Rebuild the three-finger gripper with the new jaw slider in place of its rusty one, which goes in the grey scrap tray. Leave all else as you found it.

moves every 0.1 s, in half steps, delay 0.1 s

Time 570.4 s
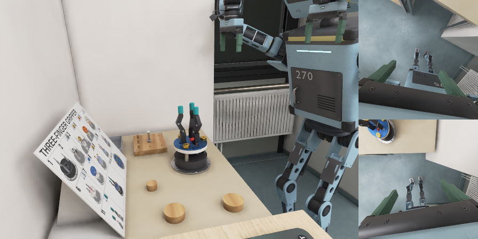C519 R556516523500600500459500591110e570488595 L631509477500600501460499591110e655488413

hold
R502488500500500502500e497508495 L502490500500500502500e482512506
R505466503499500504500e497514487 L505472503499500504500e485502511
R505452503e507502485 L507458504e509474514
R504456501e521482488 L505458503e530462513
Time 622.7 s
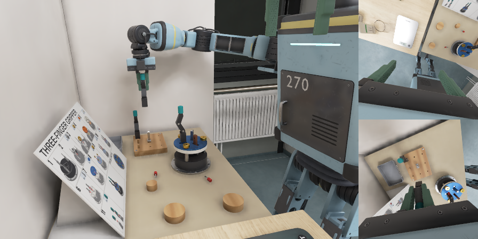C519 R457556491500600500599500512019e524506529 L551500361500600501471499596110e592481308

R451612526502488502500
R458604521502488500500
R465596517502490500500
R477580511502494502500
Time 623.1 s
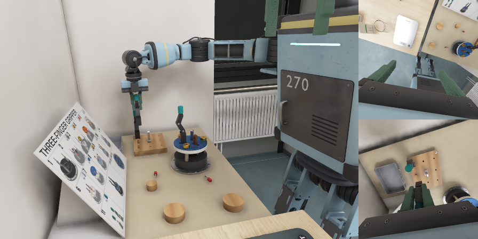C519 R448577496501600500598499520019e520516522 L550501361500600501470499596110e592481308

R488566508
R495546505500498502500
R498528502
R498512500
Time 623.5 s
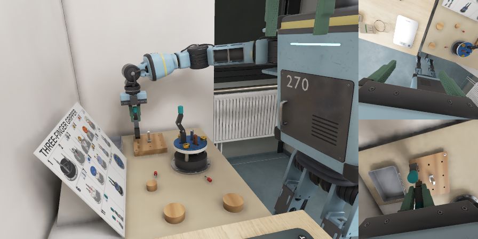C519 R446587497500600500598500522019e520521519 L551501361500600501471499596110e592481308

hold
hold
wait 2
R502500500
R502502500
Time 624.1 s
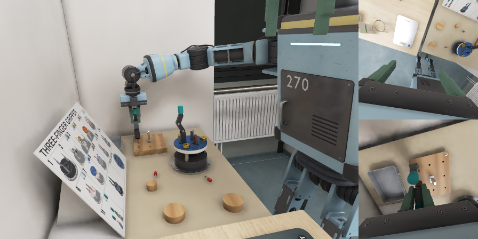C519 R446588497500600500598500522019e520521519 L551501361500600501471499596110e592481308

R502502500
hold
hold
hold
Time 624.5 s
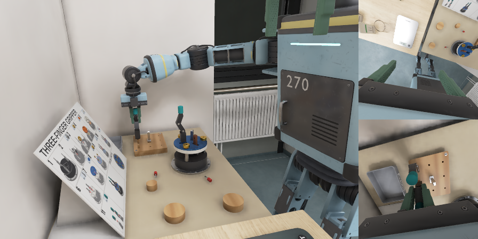C519 R446589497500600500598500522019e520521520 L551501361500600501471499596110e592481308

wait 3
R500502500
R500504500
R500506500
R500508500
R500508500
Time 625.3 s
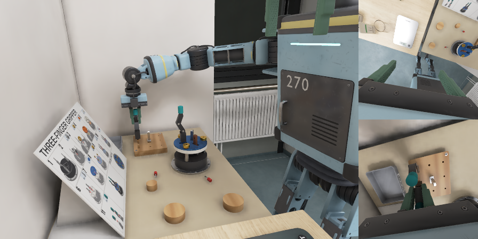C519 R446590497500600500598500522019e520522519 L551501361500600501471499596110e592481308

R500508500
R500508500
R500510500
R500510500
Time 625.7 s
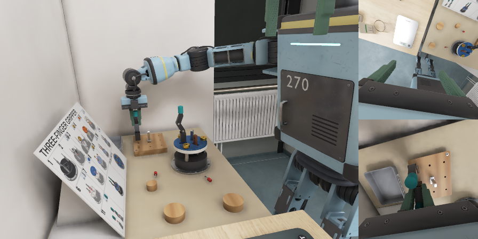C519 R446592497500600500598500522019e520523519 L551501361500600501471499596110e592481308

R500510500
R500510500
R500510500
R500510500
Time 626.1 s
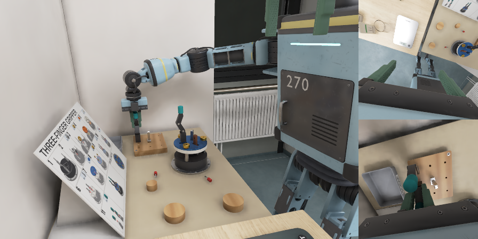C519 R446594497500600500598500522019e520524518 L551501361500600501471499596110e592481308

R500510500
R500508500
hold
hold
